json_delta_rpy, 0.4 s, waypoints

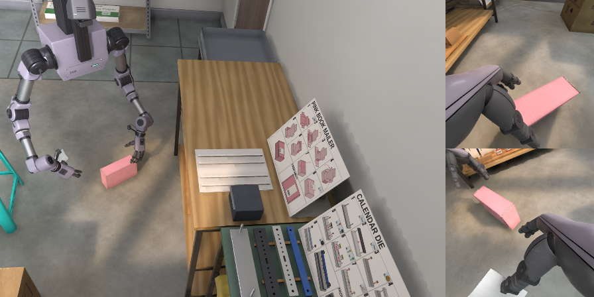R 226 -229 213, -62 39 -69, 78 44 -45, 96, tips 16 -8 123, 26 106 124, 5 106 125, -11 40 66, -27 38 59. L 304 111 200, -30 -49 -82, -95 17 25, 96, tips 15 13 123, 26 -106 124, 5 -106 125, -16 -107 122, -40 -102 103. Base. Camera 1719 -627 2039, -45 51 -73, 63 76 14

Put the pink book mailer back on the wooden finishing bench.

{"right": {"position": {"x": -21.8, "y": -32.1, "z": 34.4}, "rotation": {"roll": 0.1, "pitch": 0.2, "yaw": 0.3}, "thumb": {"thumb_x": -0.1, "thumb_y": 0.1, "thumb_z": 0.0}, "index": {"index_x": -0.5, "index_y": -0.8, "index_z": 0.0}, "middle": {"middle_x": 0.0, "middle_y": -0.5, "middle_z": -0.1}, "ring": {"ring_x": -0.2, "ring_y": -0.5, "ring_z": -0.7}, "little": {"little_x": -0.3, "little_y": -0.1, "little_z": 0.1}}, "left": {"position": {"x": -0.5, "y": -40.4, "z": -18.6}, "rotation": {"roll": 2.8, "pitch": -6.0, "yaw": 6.6}, "thumb": {"thumb_x": -0.1, "thumb_y": 0.5, "thumb_z": 0.2}, "index": {"index_x": -0.4, "index_y": 0.0, "index_z": 0.0}, "middle": {"middle_x": 0.0, "middle_y": 0.2, "middle_z": 0.0}, "ring": {"ring_x": 0.3, "ring_y": 0.0, "ring_z": 0.0}, "little": {"little_x": -0.3, "little_y": -0.1, "little_z": 0.2}}, "base": {"forward": 0.1, "left": 0.0, "turn_left": 0.0}}
